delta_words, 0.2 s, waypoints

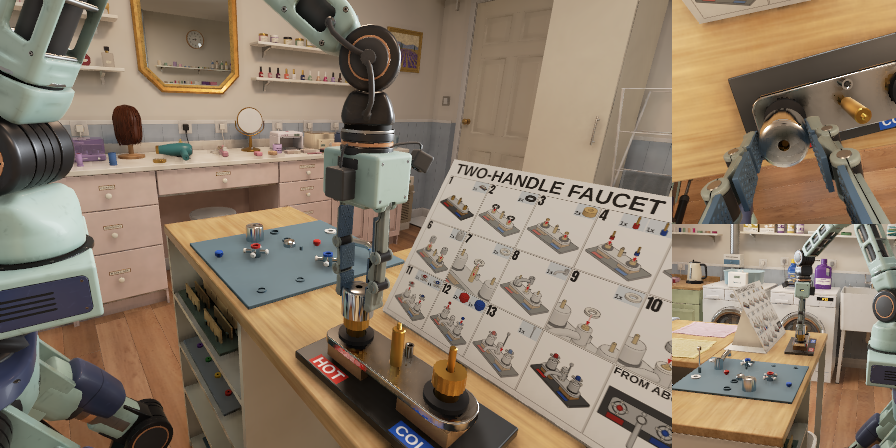R 40 241 464, 0 100 0, 64 0 -77, 43. Base. Camera 362, 1 31 95, 100 -3 0

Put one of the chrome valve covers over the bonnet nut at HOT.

R down 4 close 9 B500500500
